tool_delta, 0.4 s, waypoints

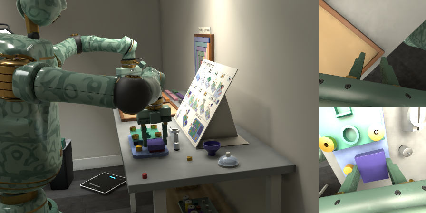R -35 375 1105, 0 100 1, 99 0 16, 55. L -145 284 1534, 1 100 0, -80 1 -61, 34. Base. Camera 414, -1 22 97, 100 5 0

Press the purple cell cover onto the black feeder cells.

R499500515500500500490 L500500500 B500500500
